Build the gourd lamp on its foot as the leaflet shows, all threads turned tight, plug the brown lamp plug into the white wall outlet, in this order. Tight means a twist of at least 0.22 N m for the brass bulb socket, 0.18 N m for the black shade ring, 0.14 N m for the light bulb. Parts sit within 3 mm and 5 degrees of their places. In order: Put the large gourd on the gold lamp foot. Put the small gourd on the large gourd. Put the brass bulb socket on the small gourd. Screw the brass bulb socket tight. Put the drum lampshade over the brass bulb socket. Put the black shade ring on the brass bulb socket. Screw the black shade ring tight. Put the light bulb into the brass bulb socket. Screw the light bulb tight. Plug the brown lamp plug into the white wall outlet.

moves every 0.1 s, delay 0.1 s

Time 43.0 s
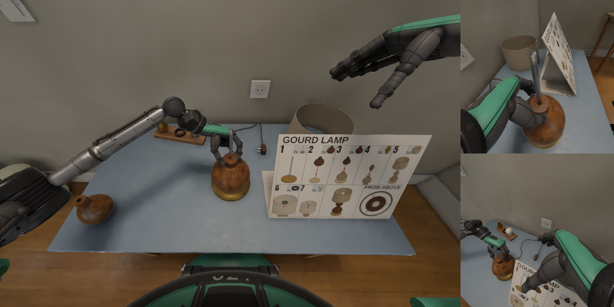C552 R560537321443582490483500599096t515488623i521606624m504606625r487607622l472604602e629528231 L500600322525586457413501450039t516480625i523426626m506426625r490457556l478458551e405569275 E500545

L496498506t500501500i500498500m500498500
L493495511t500502500i499498500m500498500
L488492516t499509499i500492499m500492500r500501504l500501503
L483490519500500501500t499512500i500488500m500488500r500501503
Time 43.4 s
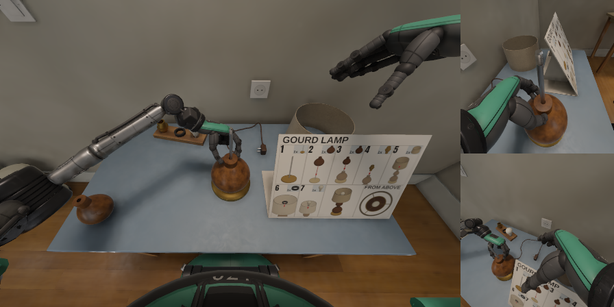C552 R560537321443582490483500599096t515488623i521606624m504606625r487607622l472604602e629528231 L499599324525586457413501450043t516482625i523423626m506424625r490457556l478458551e405568276 E500545

L475489519501499501500t499509500i501492500m500492500r500502506l501502506
L467488516502498501500i500498500r500501504l500501503
L460489508502497501500l500500503
L454490501502497502500r500500502l500500502
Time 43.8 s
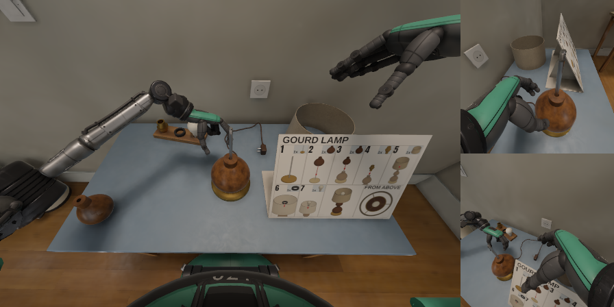C552 R560537321443582490483500599096t515488623i521606624m504606625r487607622l472604602e629528231 L489595332525587458414500449064t515493625i524413626m506414625r490459562l478460556e403565276 E500545

L451492493502497502500r500500502
L450493488502497502500r500500502e467485472
L450494484502497502500r500500502l501500501e467482468
L450494483503497502500r500500502e469480465
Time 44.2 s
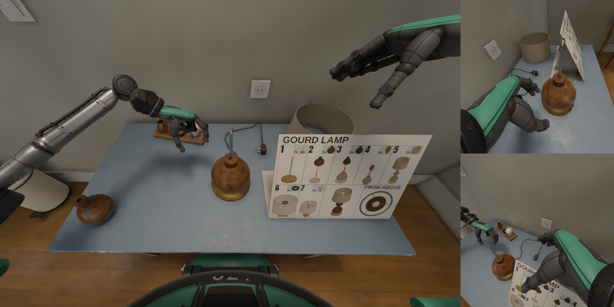C552 R560537321443582490483500598096t515488623i521606624m504606625r487607622l472604602e629528231 L469591330525589462417500445064t515493624i523414625m506414625r490459564l478460558e391561267 E500545

L450496481503497502500
L451497480502497502500l500501501
L451497480502498502500
L451498479502498502500
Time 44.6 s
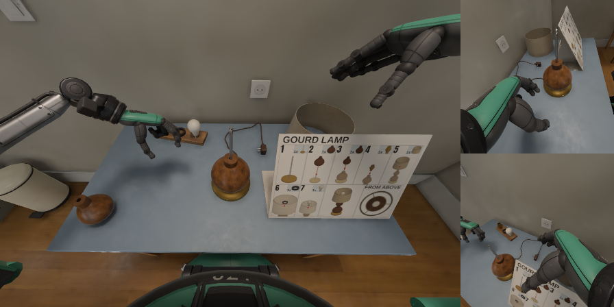C552 R560537321443582490483500598096t515488623i521606624m504606625r487607622l472604602e629528232 L448590323524592468419500441064t515493624i523414625m506414625r490459566l479461559e379551251 E500545

L452499478502497502500
L453500478502497502500
L452501478502497502500
L451502477502497502500
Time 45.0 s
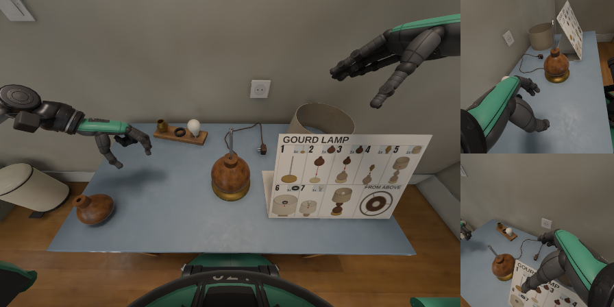C552 R560537321443582490483500598096t515488623i521606624m504606625r487607622l472604602e629528232 L428589314523593472422500438064t515493624i523414625m506414625r490459566l479461560e372534235 E500545

L451503476502496503500
L452505476502496503500
L453508476502497502500
L455511476502497502500
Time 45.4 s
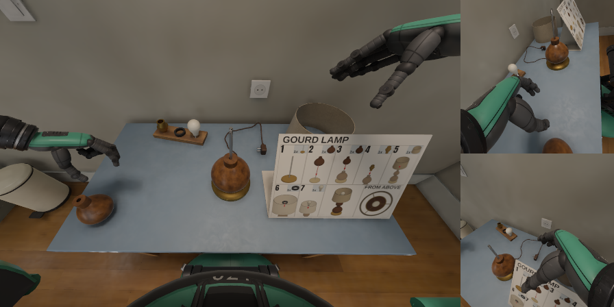C552 R560537321443582490483500598096t515488623i521606624m504606625r487607622l472604602e629528232 L407591304521595477425500433064t515493624i523414625m506414625r490459566l479461560e373516224 E500545

L459516478502497502500
L466519481501498502500
L474521485501498502500
L482519490
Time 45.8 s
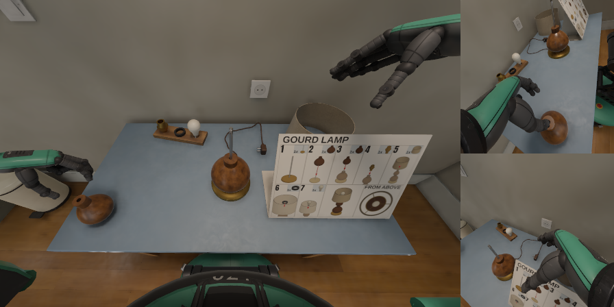C552 R560537321443582490483500598096t515488623i521606624m504606625r487607622l472604602e629528232 L390597295519596480428500430064t515493624i523414625m506414625r490459566l479461560e375511219 E500545

L490515494
L496510497500500501500
L499505499
hold
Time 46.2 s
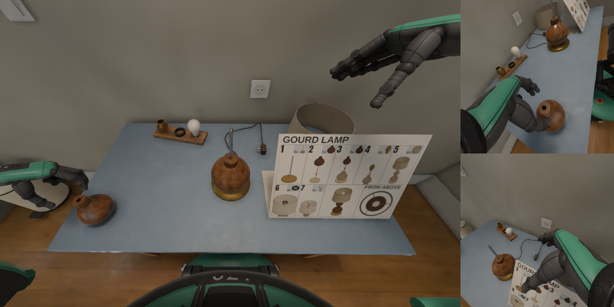C552 R560537321443582490483500599096t515488623i521606624m504606625r487607622l472604602e629528231 L385604292518596481429500430064t515493624i523414625m506414625r490459566l479461560e374513219 E500545

hold
hold
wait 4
L501503500t500495500i500505500m500505500
L501506500
